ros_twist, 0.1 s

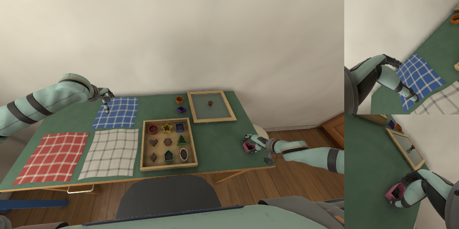R 302 -433 823, 0 0 -100, 98 21 0, 43, tips 13 11 104, 18 67 105, 3 67 105. L 501 251 998, 0 0 -100, -100 0 0, 81, tips 13 10 103, 18 -89 104, 3 -90 105. Base. Head -5 50. Camera 103 -8 1423, 59 -6 -81, -9 -100 1

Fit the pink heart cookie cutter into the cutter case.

right_twist: {linear: {x: 0.002, y: -0.008, z: 0.072}, angular: {x: 0.00, y: 0.00, z: 0.00}}
right_gripper: {position: 0.028}
right_thumb: {thumb_x: 0.000, thumb_y: 0.000, thumb_z: 0.000}
right_index: {index_x: 0.000, index_y: 0.000, index_z: 0.000}
right_middle: {middle_x: 0.000, middle_y: 0.000, middle_z: 0.000}
left_twist: {linear: {x: 0.000, y: 0.000, z: 0.000}, angular: {x: 0.00, y: 0.00, z: 0.00}}
left_gripper: {position: 0.081}
left_thumb: {thumb_x: 0.000, thumb_y: 0.000, thumb_z: 0.000}
left_index: {index_x: 0.000, index_y: 0.000, index_z: 0.000}
left_middle: {middle_x: 0.000, middle_y: 0.000, middle_z: 0.000}
cmd_vel: {linear: {x: 0.000, y: 0.000}, angular: {z: 0.00}}
head: {pan: 0.00, tilt: 0.00}
